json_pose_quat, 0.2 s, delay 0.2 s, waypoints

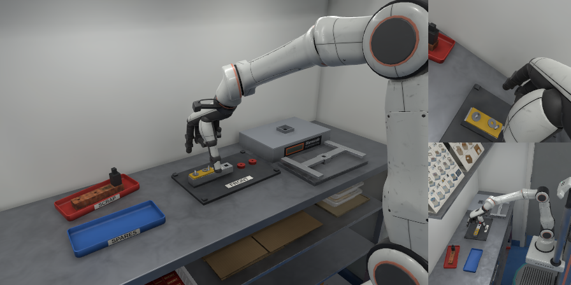R 658 119 101, -1 5 -100, 99 16 0, 100, tips 22 -16 175, 21 149 176, 9 62 106, -14 57 94, -31 55 85. Base. Camera -151 450 531, 83 -38 -40, -43 -90 -3
{"arm": {"position": [0.658, 0.119, 0.101], "rotation": [0.019, -0.650, -0.760, -0.017], "gripper": 0.100, "thumb": [0.022, -0.016, 0.175], "index": [0.021, 0.149, 0.176], "middle": [0.009, 0.062, 0.106], "ring": [-0.014, 0.057, 0.094], "little": [-0.031, 0.055, 0.085]}, "base": [0.000, 0.000, 0.000]}

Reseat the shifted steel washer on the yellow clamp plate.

{"arm": {"position": [0.662, 0.108, 0.103], "rotation": [0.016, -0.648, -0.761, -0.013], "gripper": 0.086, "thumb": [0.022, -0.006, 0.176], "index": [0.021, 0.134, 0.178], "middle": [0.009, 0.062, 0.105], "little": [-0.029, 0.054, 0.083]}}
